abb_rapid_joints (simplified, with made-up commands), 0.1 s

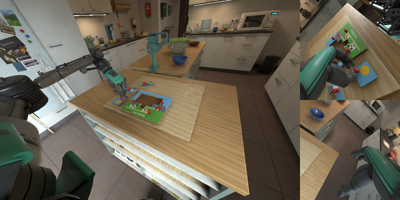R joints 141 12 -79 48 -95 102 -145, 564 -78 459, 0 0 -100, 100 0 0, 96, tips 15 -12 123, 21 106 124, 4 106 125, -13 107 122, -28 104 102. L joints 108 76 -97 69 129 -95 -96, 464 465 60, 1 0 -100, 0 100 0, 20, tips 15 -30 124, 24 -64 126, 6 -64 126, -10 -40 66, -21 -39 60. Torso joints 203. Base. Head 31 30. Camera 155 46 382, 64 44 -62, 50 -86 -9
T_ROB_R: MoveAbsJ [141.3,12.2,-78.5,47.5,-95.4,101.9,-144.8], v10, fine, tool0;
T_ROB_R: g_MoveTo 96.0;
T_ROB_R: Set_thumb [14.9,-12.0,123.1];
T_ROB_R: Set_index [21.1,105.6,124.2];
T_ROB_R: Set_middle [3.9,106.3,125.3];
T_ROB_R: Set_ring [-12.5,106.7,121.6];
T_ROB_R: Set_little [-28.1,104.4,102.2];
T_ROB_L: MoveAbsJ [108.2,76.4,-97.4,69.1,128.6,-95.2,-95.7], v10, fine, tool0;
T_ROB_L: g_MoveTo 19.5;
T_ROB_L: Set_thumb [15.0,-29.5,124.2];
T_ROB_L: Set_index [24.2,-64.0,125.6];
T_ROB_L: Set_middle [6.4,-64.1,125.7];
T_ROB_L: Set_ring [-9.9,-39.9,66.2];
T_ROB_L: Set_little [-21.4,-38.8,59.7];
Set_torso [202.9];
Set_base [0.0,0.0,0.0];
Set_head [30.7,30.1];

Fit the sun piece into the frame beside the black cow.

T_ROB_R: MoveAbsJ [141.7,11.8,-78.5,46.9,-95.4,102.0,-145.1], v30, fine, tool0;
T_ROB_L: MoveAbsJ [112.8,76.6,-105.2,70.0,130.5,-92.7,-97.1], v400, fine, tool0;
T_ROB_L: g_MoveTo 12.6;
T_ROB_L: Set_thumb [15.0,-33.0,124.2];
T_ROB_L: Set_index [23.2,-59.0,125.6];
T_ROB_L: Set_middle [6.4,-59.1,125.7];
T_ROB_L: Set_ring [-9.9,-39.9,66.3];
T_ROB_L: Set_little [-20.9,-38.9,59.1];
Set_torso [201.3];
Set_base [0.1,0.0,0.0];
